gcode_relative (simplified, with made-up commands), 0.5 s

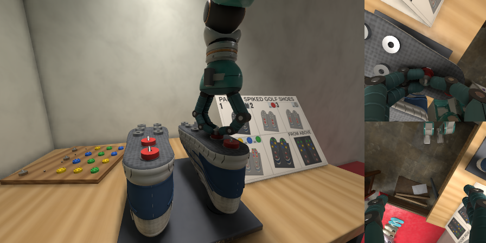R 412 -152 347, 0 0 -100, 1 100 0, 126, tips 0 -75 146, 12 74 147, -12 74 147. L 408 201 178, -1 0 -100, -8 -100 0, 8, tips 0 16 129, 12 -10 132, -12 -9 131. Base. Head 46 11. Camera 171 67 257, 68 70 -19, 72 -70 0

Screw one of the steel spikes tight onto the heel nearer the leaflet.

T2 G91 G1 X0.3 Y-0.8 Z-0.1 A-0.2 B0.1 C-18.0 S0.0
